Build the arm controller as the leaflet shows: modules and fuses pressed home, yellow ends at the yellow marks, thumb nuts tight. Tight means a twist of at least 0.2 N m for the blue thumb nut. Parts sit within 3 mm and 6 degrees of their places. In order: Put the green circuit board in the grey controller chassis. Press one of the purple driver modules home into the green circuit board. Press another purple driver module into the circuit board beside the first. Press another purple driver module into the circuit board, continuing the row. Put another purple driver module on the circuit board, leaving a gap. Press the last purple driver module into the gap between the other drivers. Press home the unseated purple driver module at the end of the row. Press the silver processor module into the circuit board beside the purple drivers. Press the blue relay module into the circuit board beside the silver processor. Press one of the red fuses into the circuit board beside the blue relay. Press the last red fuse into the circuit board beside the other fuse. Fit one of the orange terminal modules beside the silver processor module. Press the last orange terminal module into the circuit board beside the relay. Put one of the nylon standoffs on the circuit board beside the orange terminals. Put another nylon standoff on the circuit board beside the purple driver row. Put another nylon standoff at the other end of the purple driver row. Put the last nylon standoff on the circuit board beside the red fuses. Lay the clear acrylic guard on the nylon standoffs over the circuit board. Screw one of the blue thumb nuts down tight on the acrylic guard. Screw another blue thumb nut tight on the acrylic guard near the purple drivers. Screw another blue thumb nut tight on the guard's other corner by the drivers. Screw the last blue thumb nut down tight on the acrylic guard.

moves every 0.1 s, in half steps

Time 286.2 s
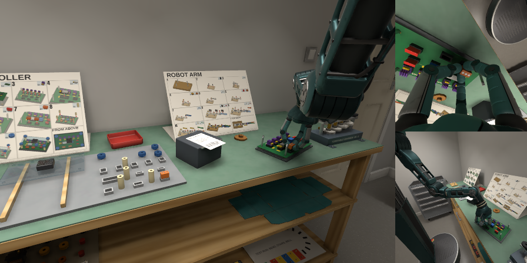C520 R587576430489599502427493432007t500493648i512507650m488507650e563515353

R495496495
Rm517490490
Rt500504499i486492492m514492492
Rt500501500i489494494m511494494
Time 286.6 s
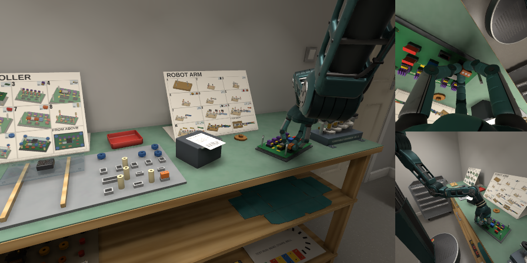C520 R587576429489599502427493432007t500493648i512507650m488507650e563516353

hold
hold
R500494500
R500490500
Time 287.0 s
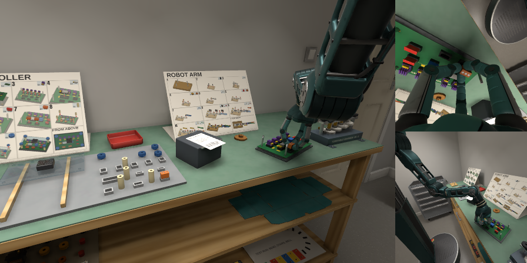C520 R587575429489599502427493432007t500492649i512507650m488507651e563516353

R500490500
R500490500
hold
R500498500
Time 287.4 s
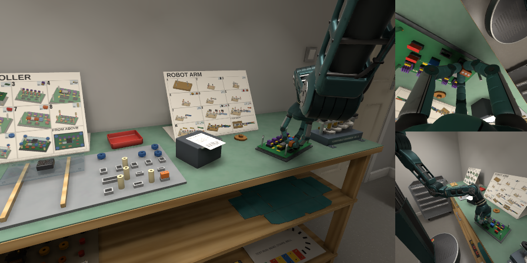C520 R587574429489599502427493432007t500492649i512507650m488507651e563516353

hold
hold
R500482500
R498462498500498500500m511493494
R480440493500494500500
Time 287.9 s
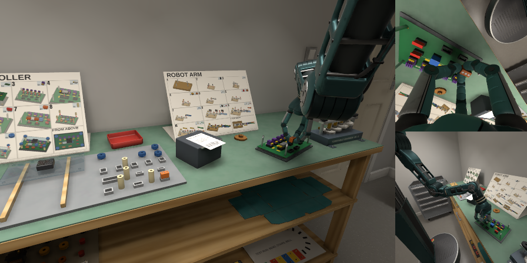C520 R586568429489599502428493431007t500492649i512507650m488507651e563516353

R454428484500490500500t500502498i490493494
R419442470498482500500t500503498i489493494m512492493
R391466461498474500500t500505497i487491492m514491491
R378486455498470500500t500506497i485490491m516490490
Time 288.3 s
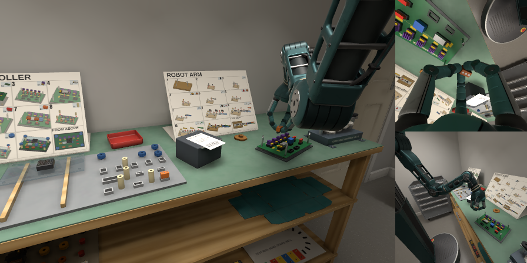C520 R571558424489599500437493423007t500492648i512507650m488507651e557519348

R376496454498470500500i484490490m517490489
R376500454496470501500t500506497i484490490m517490489
R377502454496470501500i484490490
R378502454498472500500i484490490
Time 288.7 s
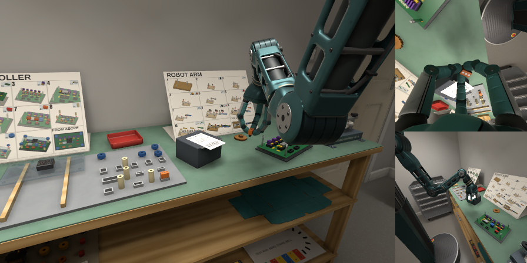C520 R541557412490599496458493410006t500493648i512507650m488507650e548523339

R377502454498472500500i484490490
R375500452498470500500i484490490
R377500452498470500500i484490490
R379500451498472500500i484490490
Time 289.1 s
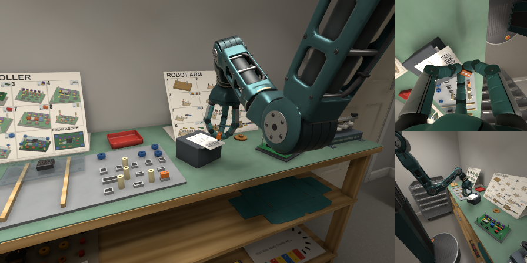C520 R515557402493600494478492403006t500493648i512507650m488507650e541524333

R379502449498472500500i484490490
R379500449498470502500i484490490
R379500449498470502500i484490490
R379500449498472500500i484490490
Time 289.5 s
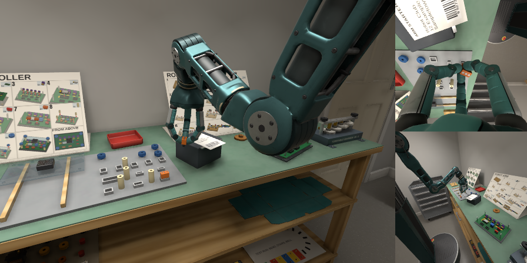C520 R488557390495599491500491400006t500493648i512507650m488507650e533523332

R379500449498472500500i484490490
R379500449498472500500
R381500449500470500500
R383500448500470500500
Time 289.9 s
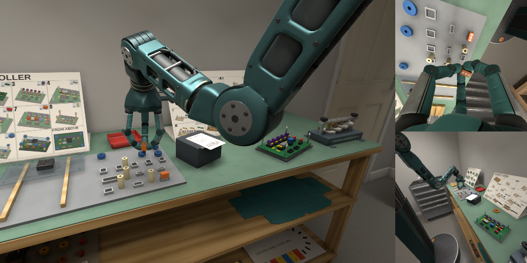C520 R466557381498599490519491402006t500493648i512507650m488507650e521519332

R382498447498472500500
R382498447498472500500
R387500448500472502500
R409500458500478502500i484490491
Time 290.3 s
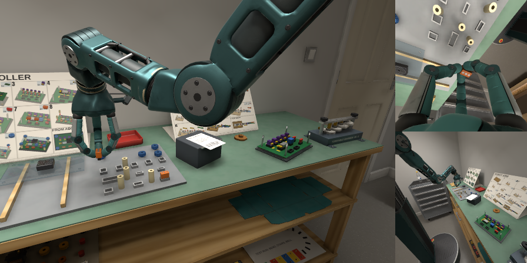C520 R438557368501599489541490410006t500493648i512507650m488507650e505511331

R435498469500484502500i484490491
R467498486
Rt500503498i487491492m515491491
R502500502t500502499i489493493m513492492
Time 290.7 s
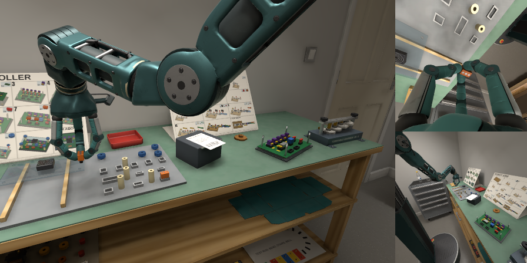C520 R431557365501599490546490412007t500493648i512507651m488507651e499507331

Rt500501499i490493494m512493493
R500502500i490493494
R500512500i490493494
R500522500i490493494
